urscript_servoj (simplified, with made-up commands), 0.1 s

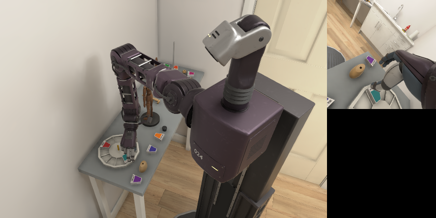R joints 18 91 -109 97 51 42 -6, 136 -380 83, 8 11 -99, 72 68 14, 54, tips 12 6 104, 20 73 105, 6 72 105, -8 34 55, -18 33 50. Torso joints 822. Base. Camera 493 254 1042, -46 -56 -69, -77 64 0
servoj([0.3122, 1.5852, -1.9100, 1.6892, 0.8861, 0.7330, -0.1045])
rq_move(85)
set_thumb([0.012, 0.006, 0.104])
set_index([0.020, 0.073, 0.105])
set_middle([0.006, 0.072, 0.105])
set_ring([-0.008, 0.034, 0.055])
set_little([-0.018, 0.033, 0.050])
set_torso([0.822])
set_base([0.000, 0.000, 0.0000])

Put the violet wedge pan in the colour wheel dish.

servoj([0.2620, 1.5660, -1.9517, 1.8307, 1.3451, 0.8114, -0.3655])
rq_move(84)
set_base([0.000, 0.000, -0.0001])
